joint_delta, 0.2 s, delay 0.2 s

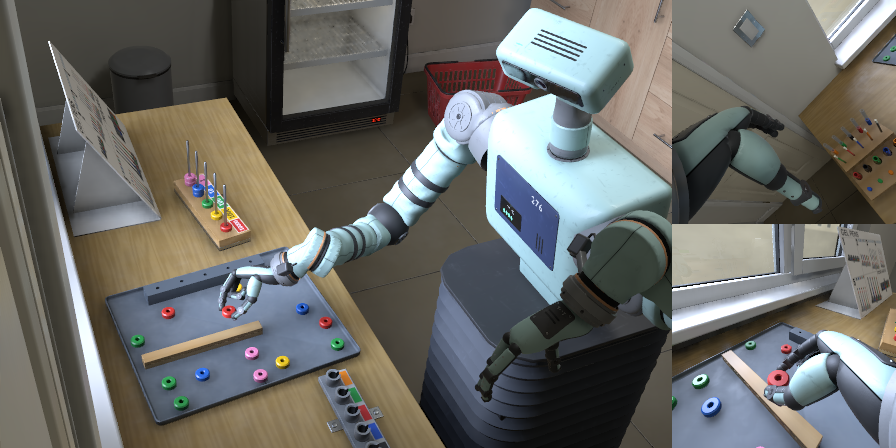R joints 31 16 -21 104 10 -97 138, 595 -169 82, 63 32 -70, 45 -89 -1, 11, tips 13 23 104, 13 56 105, 6 37 54. L joints 5 104 45 111 134 -108 66, 404 389 426, 0 0 -100, -100 0 0, 81, tips 13 10 103, 18 -89 104, 3 -90 105. Torso joints 208. Base. Camera 889 870 1137, -34 -71 -62, -92 39 6

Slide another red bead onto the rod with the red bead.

R446561610610592448448489t501513496i501487496m500501499 L499499499501498501499500 B500500500
